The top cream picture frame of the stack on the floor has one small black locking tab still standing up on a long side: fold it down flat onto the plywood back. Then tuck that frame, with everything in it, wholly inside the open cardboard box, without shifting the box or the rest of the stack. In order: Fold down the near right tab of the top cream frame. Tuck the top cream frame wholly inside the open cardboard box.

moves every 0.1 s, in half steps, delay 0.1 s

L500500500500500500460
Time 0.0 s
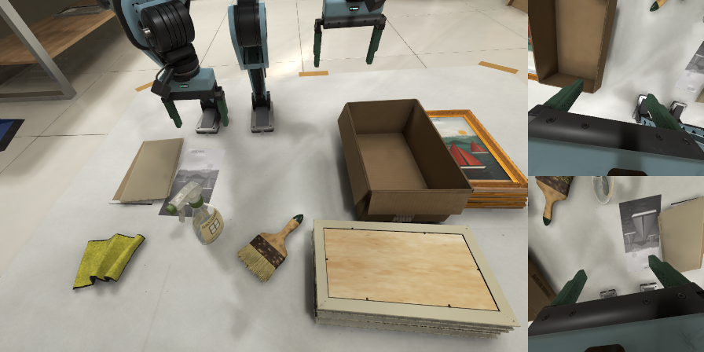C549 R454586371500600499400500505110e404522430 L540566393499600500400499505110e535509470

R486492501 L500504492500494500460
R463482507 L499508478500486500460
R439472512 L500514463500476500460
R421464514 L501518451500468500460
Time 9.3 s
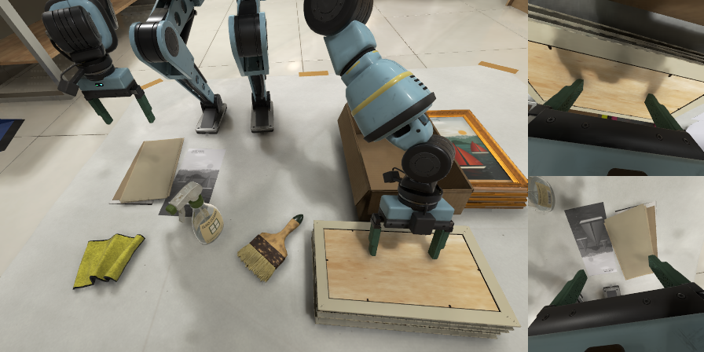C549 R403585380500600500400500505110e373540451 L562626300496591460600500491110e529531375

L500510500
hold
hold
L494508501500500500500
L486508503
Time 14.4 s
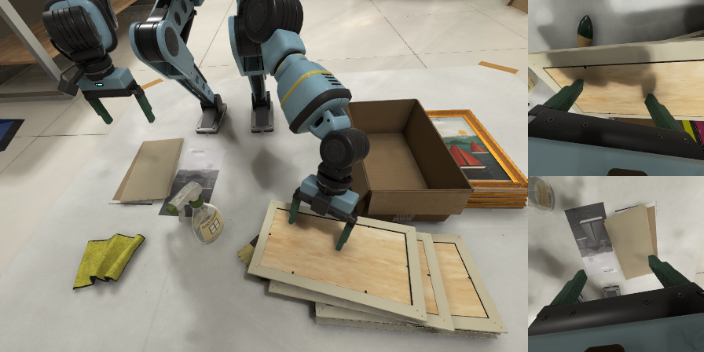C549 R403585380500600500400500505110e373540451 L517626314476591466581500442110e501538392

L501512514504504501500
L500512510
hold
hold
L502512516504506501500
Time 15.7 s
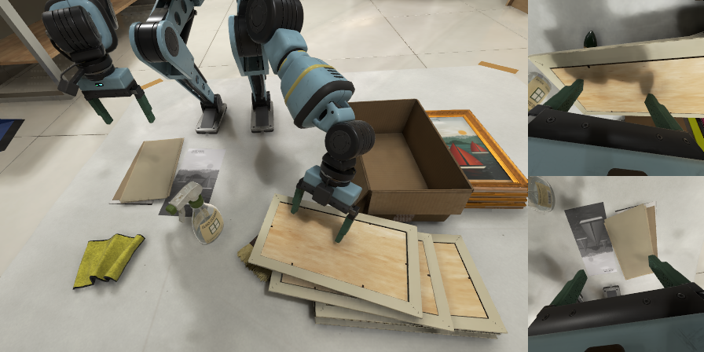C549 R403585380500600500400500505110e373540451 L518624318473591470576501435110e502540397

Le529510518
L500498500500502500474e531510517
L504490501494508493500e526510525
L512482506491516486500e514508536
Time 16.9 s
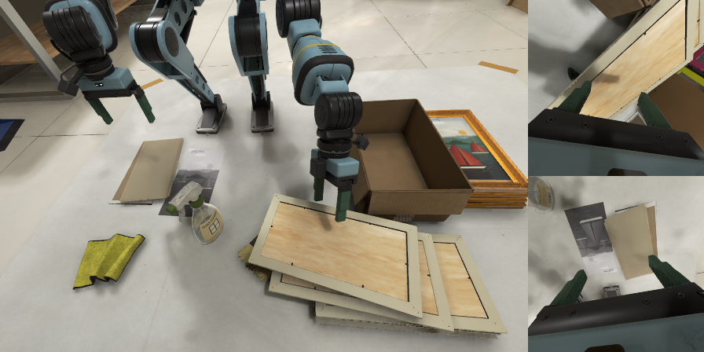C549 R403585380500600500400500505110e373540451 L526616324496588453528456415084e516545423

L520510514477538464500
L516522509477538464500
L513534503483532471500
L509538496487524478500
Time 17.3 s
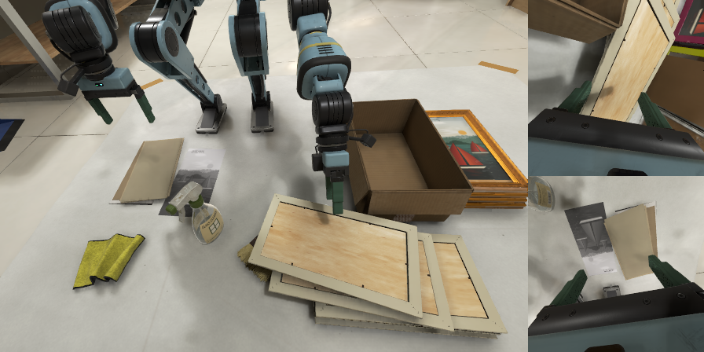C549 R403585380500600500400500505110e373540451 L530619327503580440490440421084e524544432

L505526495493514487500
L501510498497506495500
hold
hold
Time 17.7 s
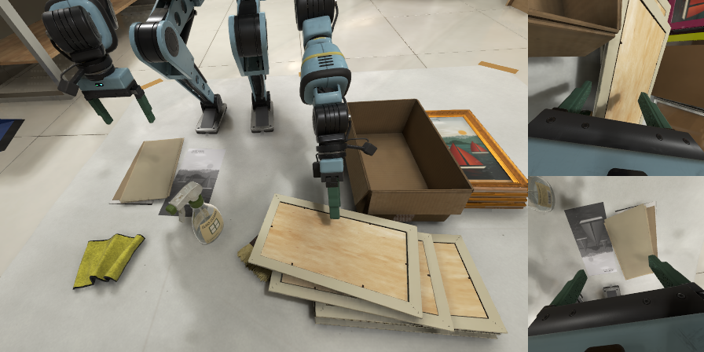C549 R403585380500600500400500505110e373540451 L532624327504575434473437427084e527544430

L502510491
L504520483500498502500
L503524479
L502524481
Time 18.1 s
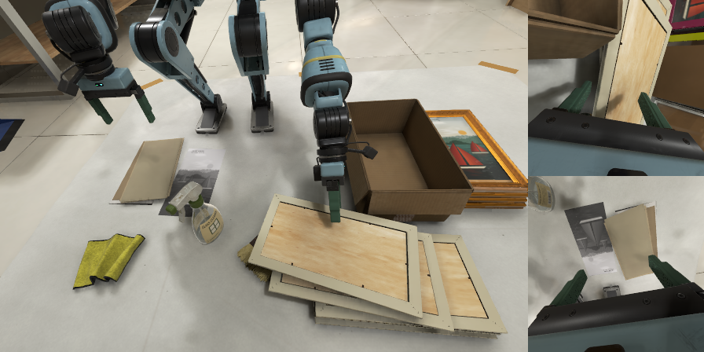C549 R403585380500600500400500505110e373540451 L532626325504575434474437427084e527545427

L504524481
L504522481500498500460
L501512487500498500460
L500500498500500502460
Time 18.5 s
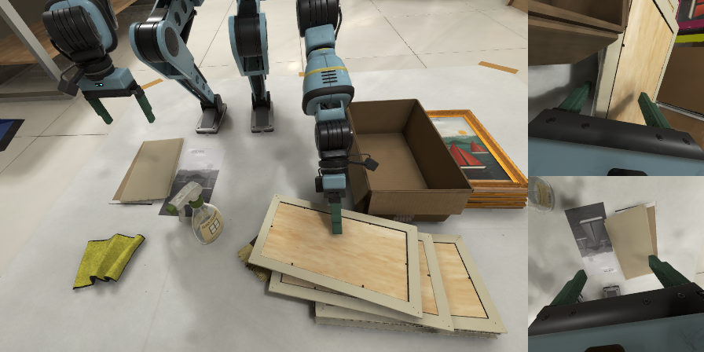C549 R403585380500600500400500505110e373540451 L533631320504575434475437427084e527545419

L501486504500500500460
L502478508502500500460
L503474512508504500460
L502466510511506504460
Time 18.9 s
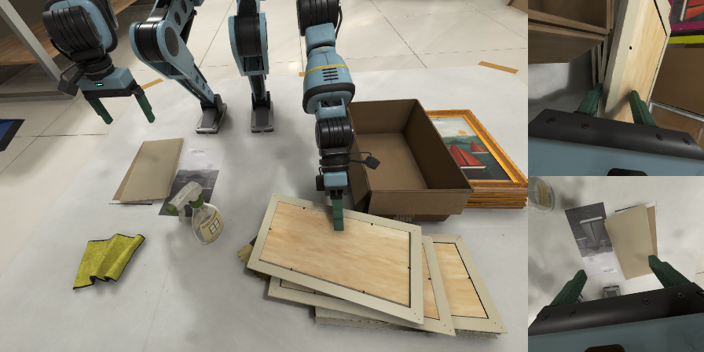C549 R403585380500600500400500505110e373540451 L533627320503572430476433430048e528545422

L499458504514510507460
L492452500514512509462e553490506
L488448493514514509500e554488496
L484450485515514511500e554486483
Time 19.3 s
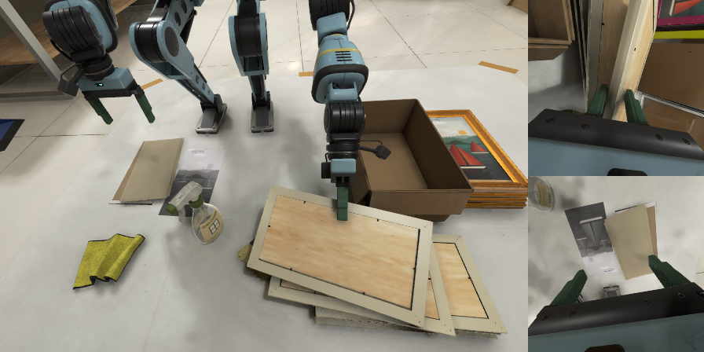C549 R403585380500600500400500505110e373540451 L532615319494572430477431431030e537543427

L484452477513514511500
L484454475512512509500
L484462475510510508500
L487468472508508506500
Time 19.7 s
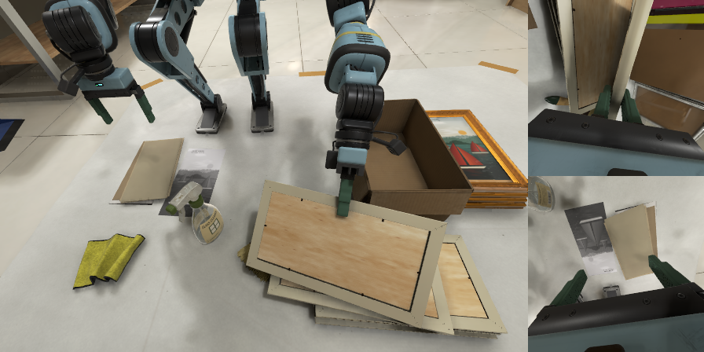C549 R403585380500600500400500505110e373540451 L529604313482573434476432431019e546540423

L492482483
L496490493
hold
hold
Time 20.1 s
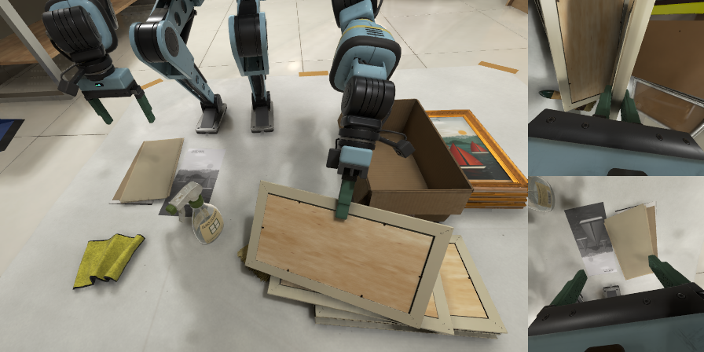C549 R403585380500600500400500505110e373540451 L527600310478575437475434429017e548540419

L507474504500504502500
L516454515500508500500
L534450533500518498500
L545456553500530498500
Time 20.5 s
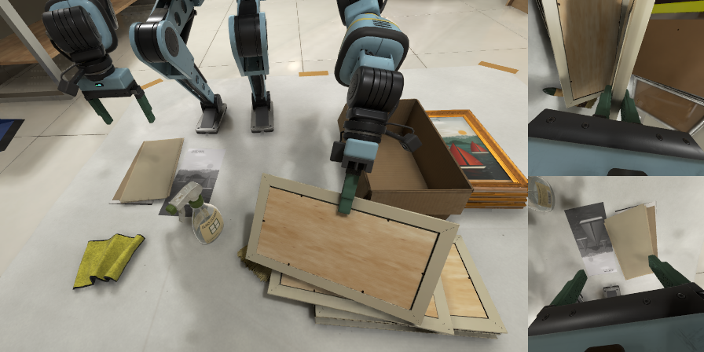C549 R403585380500600500400500505110e373540451 L529595311476576439473435429017e552538420

L555462559498534499500
L555468561498534499500
L557472561500534498500
L559470560500534498500
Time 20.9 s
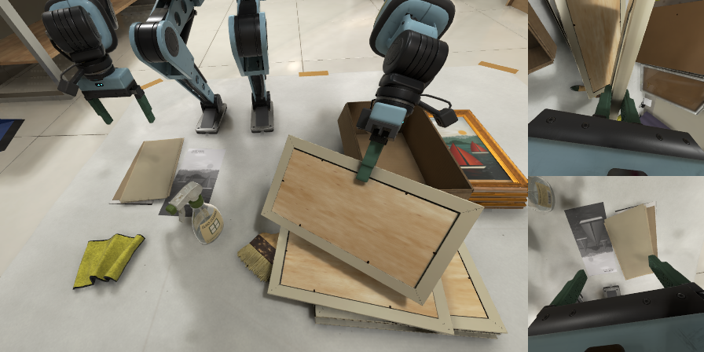C549 R403585380500600500400500505110e373540451 L540588324463577447456436437017e573525427

L559470560500534498500
L558472563500534498500
L560472562500532498500
L560472562500532498500
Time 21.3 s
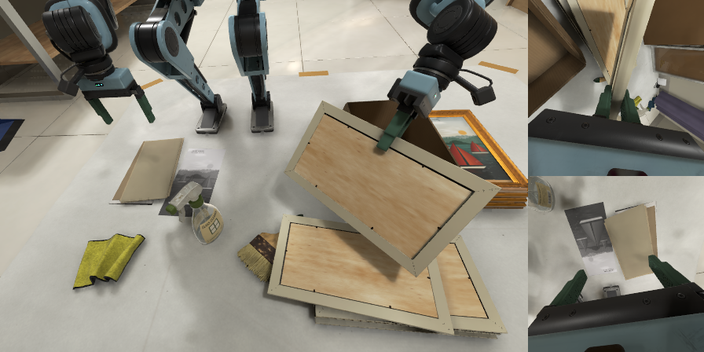C549 R403586380500600500400500505110e373540451 L552582338451578460441437450017e586510431

L560472562498534499500
L560474562498534499500
L562478562500534500500
L562482564500534500500
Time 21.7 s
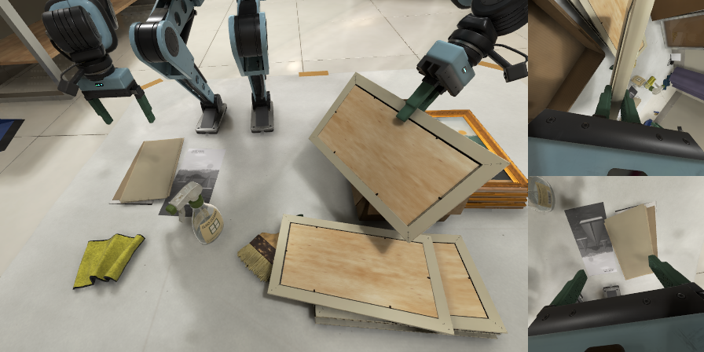C549 R403585380500600500400500505110e373540451 L565576352444578473429438468017e591500436

L562488564498534500500
L560494564498532500500
L562496564500532502500
L560498564500532502500
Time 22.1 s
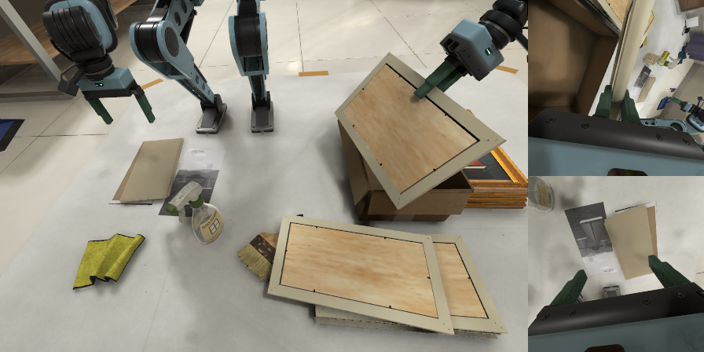C549 R403585380500600500400500505110e373540451 L578574365439578488423438487017e593496438

L549500552500526502500
L535502537500518500500
L519500520500510500500
hold
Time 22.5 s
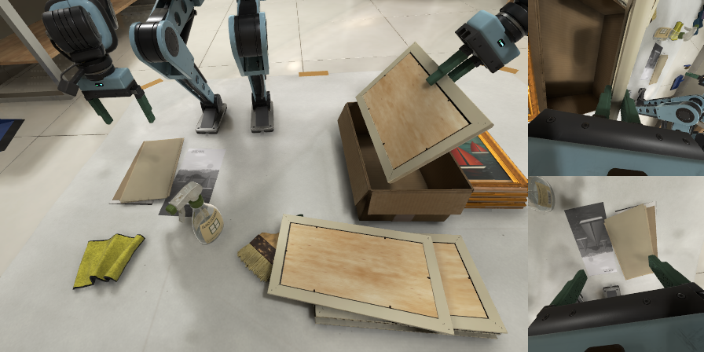C549 R403585380500600500400500505110e373540451 L588574376438578501422438503017e594493437

hold
hold
L502508501499500504500
L504522501
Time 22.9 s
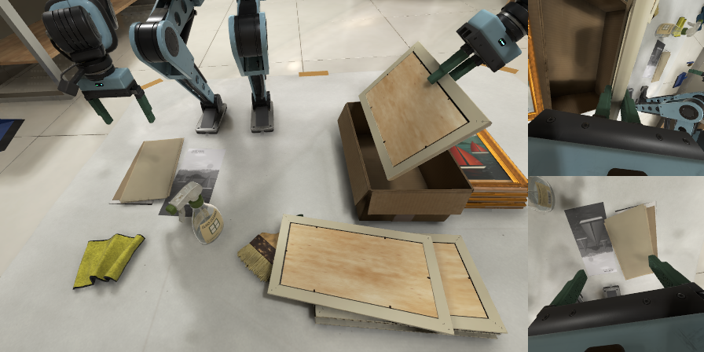C549 R403585380500600500400500505110e373540451 L589574377438578502422438504017e594493438

L504540501499500504500
L502554500
L500566500499500504500
L500570500
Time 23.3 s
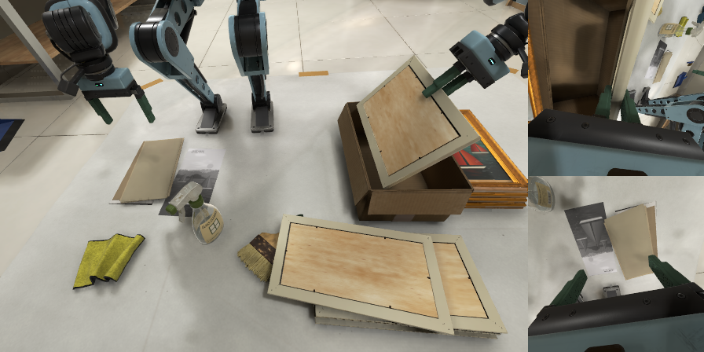C549 R403585380500600500400500505110e373540451 L590585377436577501423436505017e592499434

L496570501501498504500
L494570501
L492572502501500504500
L492568502
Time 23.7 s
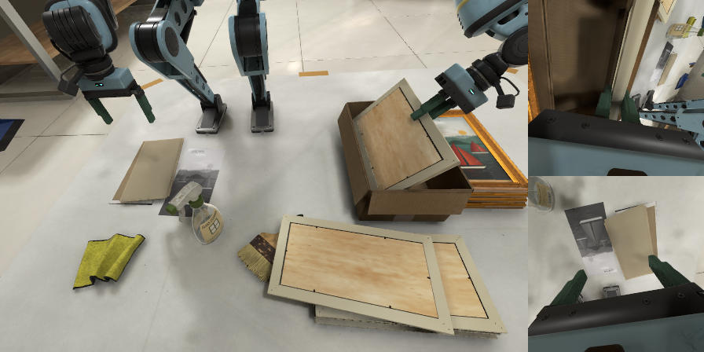C549 R403585380500600500400500505110e373540451 L589601378435576501424435504017e586511426

L492554500501500504500
L494538501
L496518501
hold
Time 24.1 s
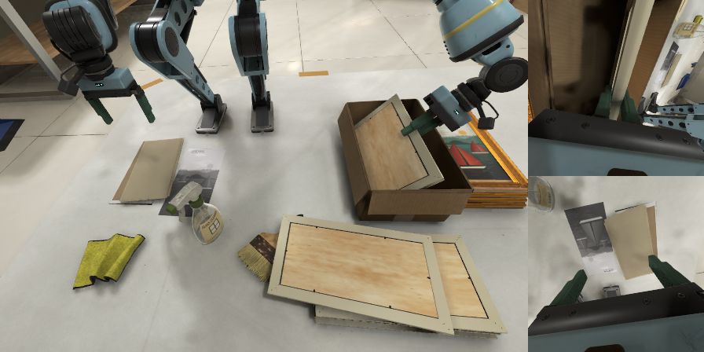C549 R403585380500600500400500505110e373540451 L587612378434575502425434504017e579519414

hold
hold
L500496500499500502500
L500500500499500504500
L500504500501500506500
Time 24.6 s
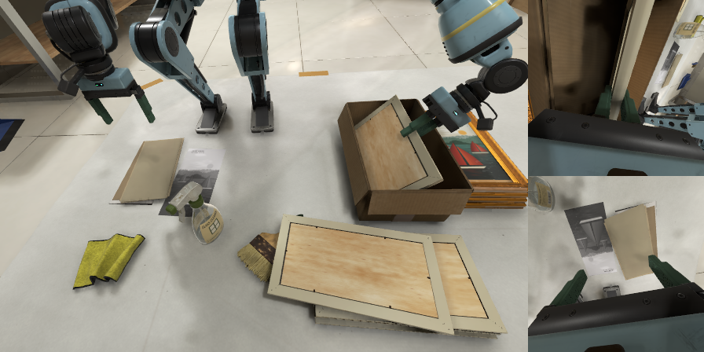C549 R403585380500600500400500505110e373540451 L587612378434575501425434505017e578520413

L498506499501500504540
L498502499500500500540
L499498502500500500540
L500498502500500502530
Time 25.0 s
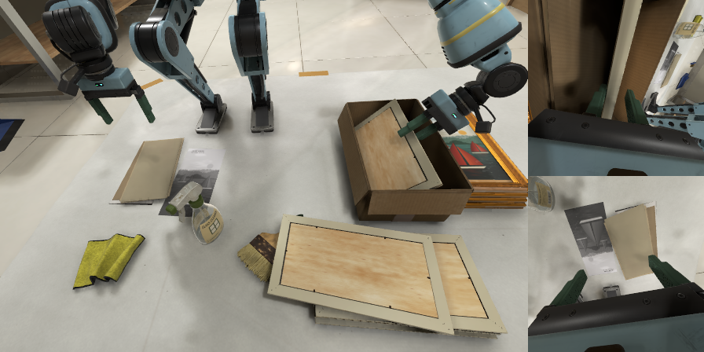C549 R403585380500600500400500505110e373540451 L587614378433574502426433504041e577520408

hold
hold
L496500501501502496500
L490500500502504491500
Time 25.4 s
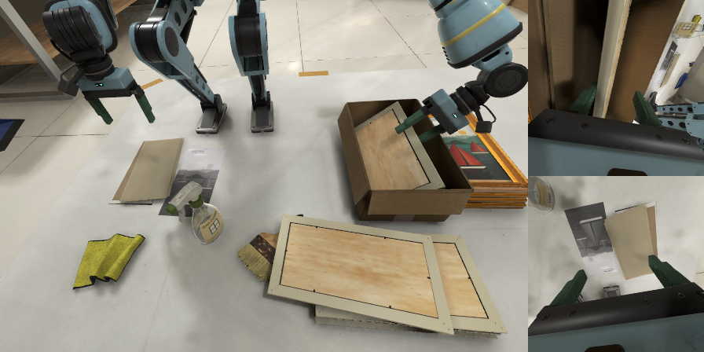C549 R403585380500600500400500505110e373540451 L587613378433574502426433504064e576520407

L484498502502504491523
L484496502500502492500
L490504502498500484532
L500520502498500472500
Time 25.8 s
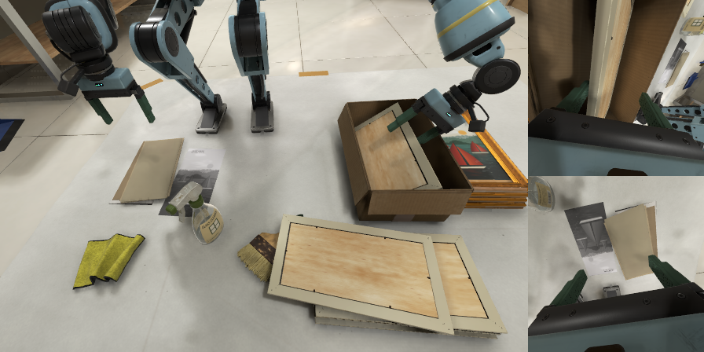C549 R403585380500600500400500505110e373540451 L584613378439579504421439505095e579519418

L510532500498500466500
L514536497498500464500
L514536497497500462500
L514536499497500462500
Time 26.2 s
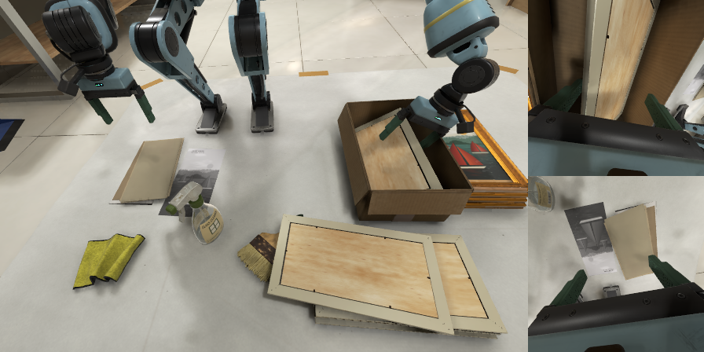C549 R403585380500600500400500505110e373540451 L586621378461592503408461506110e580518426

L514536499496500466500
L512534499497500470500e497502503
L512530499498500472500
L512522499497500478500
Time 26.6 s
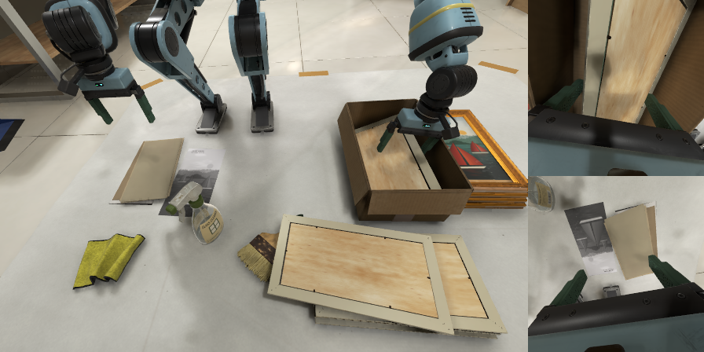C549 R403585380500600500400500505110e373540451 L589628378486599502401485507110e580518428

L510514498498500484500
L508508498499500488500
L506506499500500490500
L504504501500500492500
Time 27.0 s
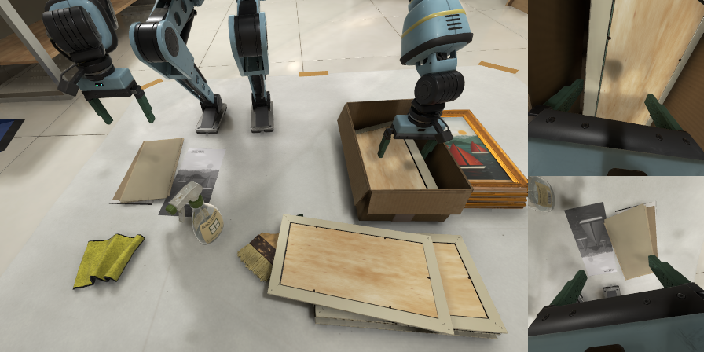C549 R403585380500600500400500505110e373540451 L591631378497600500400497507110e579519428

L504504501500500492500
L504506501500500490500
L504506499498500490500
hold
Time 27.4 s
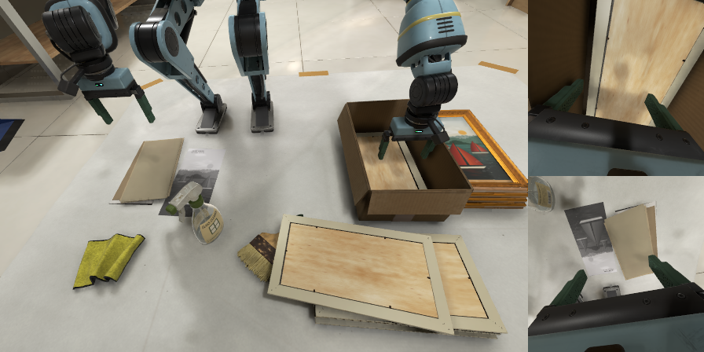C549 R403585380500600500400500505110e373540451 L592632378504600500400504507110e578520428

hold
hold
L496474501
L492446500
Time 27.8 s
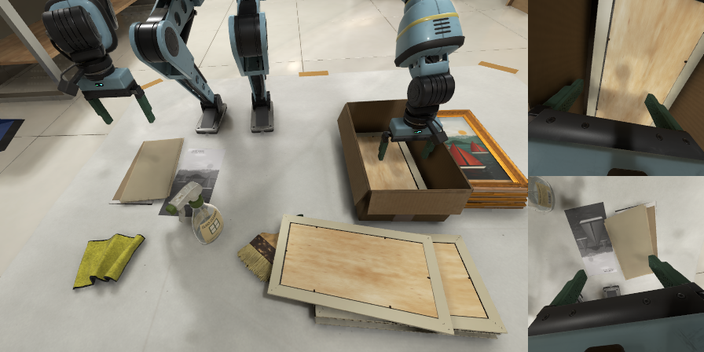C549 R403585380500600500400500505110e373540451 L592632378505600500400505506110e578520428

L488422501
L484408500
L477406489
L467416475499502502500
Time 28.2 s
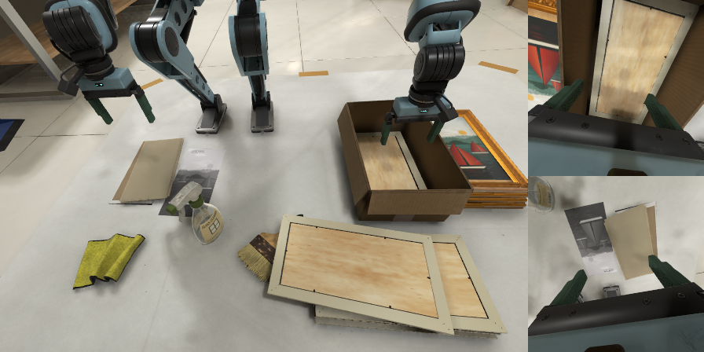C549 R403585380500600500400500505110e373540451 L589614377506600499400506507110e586509434

L452440454495504503500
L440462436491504504500
L433478425488504503500
L431488424488504503500
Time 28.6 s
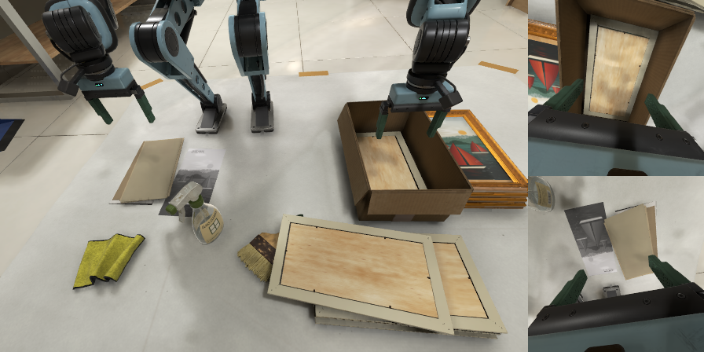C549 R403585380500600500400500505110e373540451 L578602366504600494400504509110e590504433

L430498422489504505500
L431506424489506505500
L431508424490506502500
L431508424488504503500
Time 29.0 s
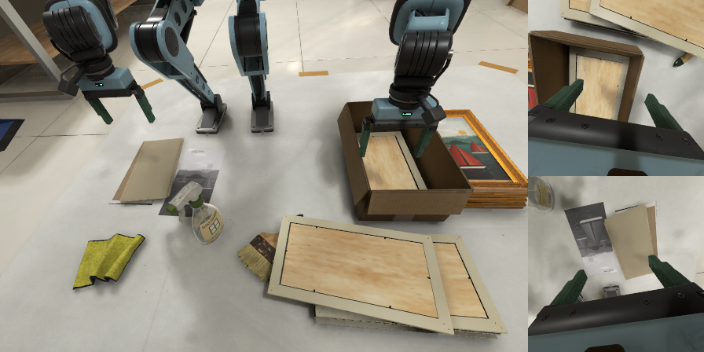C549 R403585380500600500400500505110e373540451 L563603349501599486401503513110e583515426

L431508424489504505500
L431510424489504505500
L431512424488504503500
L431516426488506503500
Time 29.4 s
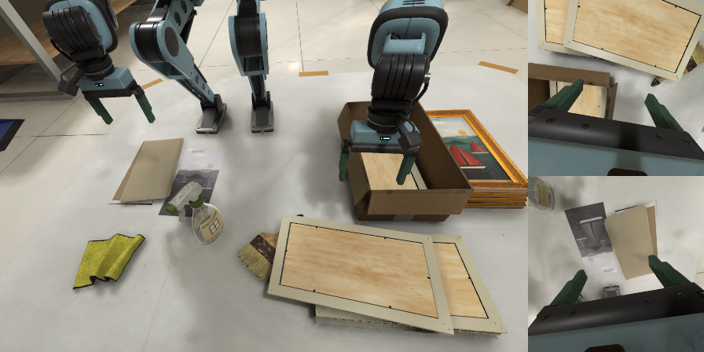C549 R403585380500600500400500505110e373540451 L548605332498598478401501515110e573525416

L436530429488506503500
L439544432488504503500
L440552436489504505500
L442554437491504504500
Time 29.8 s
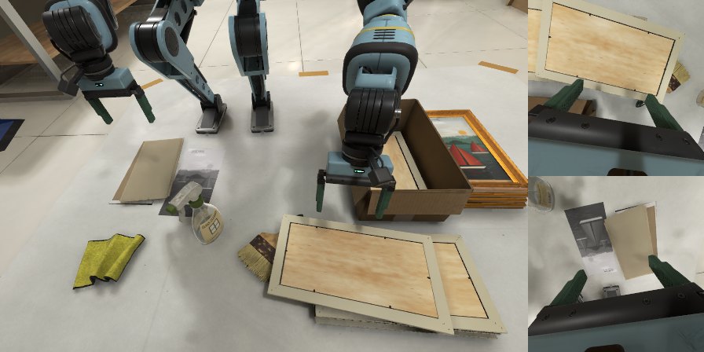C549 R403585380500600500400500505110e373540451 L533612317495595470402500519110e559533404

L445560441490504502500
L449564448492504502500
L465558463
L479546478498500500500
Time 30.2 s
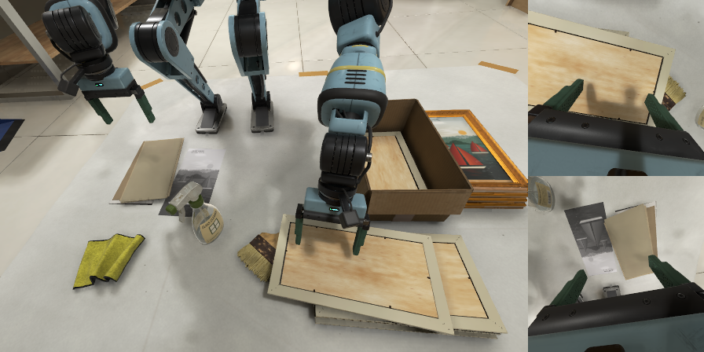C549 R403585380500600500400500505110e373540451 L522625304492593465403500523110e543536391

L492532492
L498520499
L500512500
L500508500
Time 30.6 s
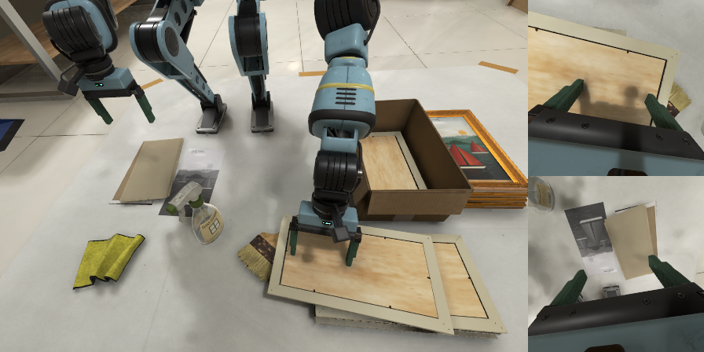C549 R403585380500600500400500505110e373540451 L520631302492593464403500522110e535535384

hold
hold
L512508499500498500500
L526510496500494500500
L544510494500492500500
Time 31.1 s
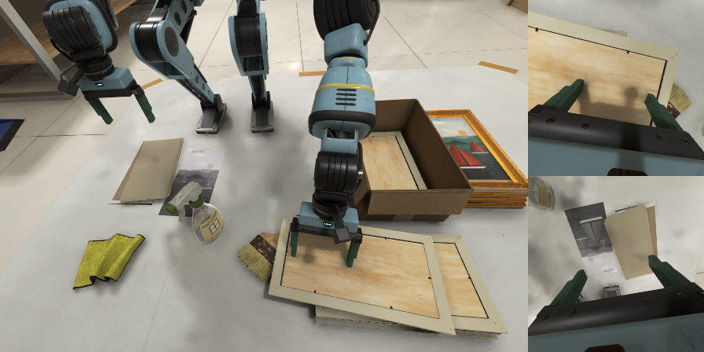C549 R403585380500600500400500505110e373540451 L521631301492593463402500521110e535534383

L554510494502490500500
L562510494502488500500
L562510494502488500500
L559510497502488500500
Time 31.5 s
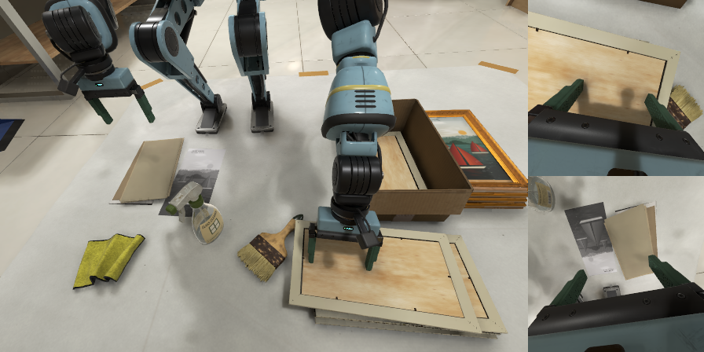C549 R403585380500600500400500505110e373540451 L532631298494592462401500514110e536532380

L551510498502490500500
L541510501502492500500
L531512503502494500500
L520512506
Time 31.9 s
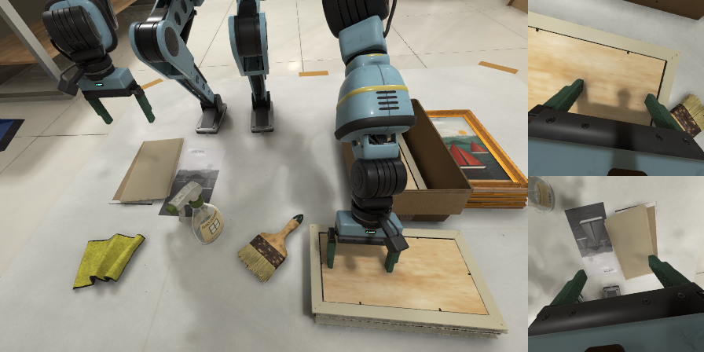C549 R403585380500600500400500505110e373540451 L541631296496592462400500509110e537529375

hold
hold
L506510515
L504508518502502500500
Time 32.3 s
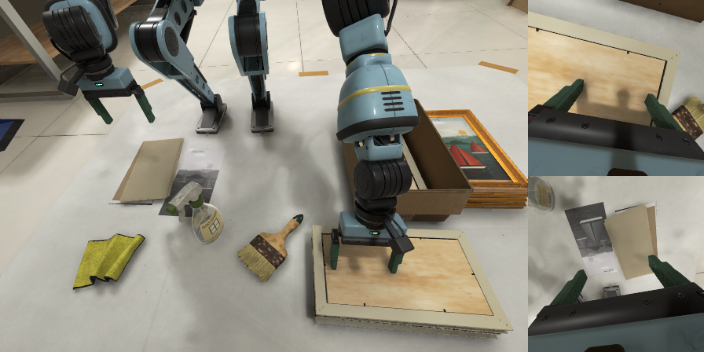C549 R403585380500600500400500505110e373540451 L542631296497592462400500508110e536528372

L504502518
L503490512
L500468510
L496450511
